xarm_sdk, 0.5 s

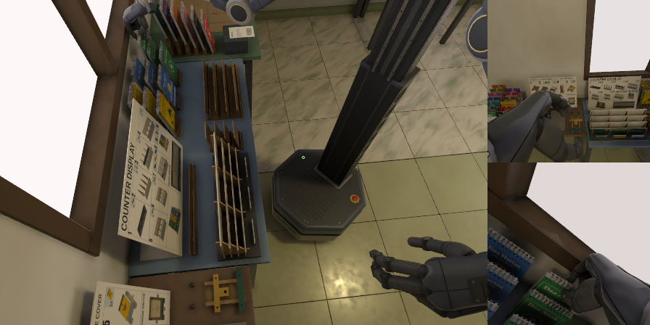R 390 -759 1010, 4 -3 -100, 78 -62 5, 0, tips 15 37 124, 16 56 124, 7 45 63, -10 43 56, -22 41 51. L 531 306 1286, -13 -55 -83, -93 35 -9, 57, tips 15 -11 124, 24 -82 125, 6 -83 125, -10 -40 66, -22 -39 60. Base. Camera 768 221 1750, -33 -36 -87, -72 69 -1
right.set_servo_cartesian([389.9, -759.3, 1010.3, 177.2, -0.1, 51.7])
right.set_gripper_position(0)
right.move_thumb(14.9, 37.3, 123.8)
right.move_index(16.1, 56.2, 124.2)
right.move_middle(6.9, 44.7, 63.1)
right.move_ring(-10.4, 42.8, 55.9)
right.move_little(-21.9, 41.4, 51.0)
left.set_servo_cartesian([531.2, 306.4, 1286.5, -174.0, -33.8, -113.6])
left.set_gripper_position(500)
left.move_thumb(14.9, -10.9, 124.0)
left.move_index(23.6, -82.4, 125.3)
left.move_middle(6.0, -82.6, 125.3)
left.move_ring(-9.8, -40.2, 66.1)
left.move_little(-21.5, -39.2, 59.9)
base.move(0.0, 0.0, 0.0)

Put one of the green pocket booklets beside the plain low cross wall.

right.set_servo_cartesian([389.6, -758.5, 1061.4, 175.0, -0.1, 51.7])
right.move_thumb(17.1, 56.7, 116.0)
right.move_index(18.6, 40.7, 117.4)
right.move_ring(-10.7, 43.1, 55.7)
right.move_little(-21.4, 41.4, 50.9)
left.set_servo_cartesian([531.2, 306.4, 1286.5, -173.9, -33.8, -113.6])
left.set_gripper_position(502)
left.move_thumb(14.9, -11.0, 124.0)
left.move_middle(5.8, -82.8, 125.4)
left.move_little(-21.5, -39.2, 59.7)
base.move(0.0, 0.2, 0.0)
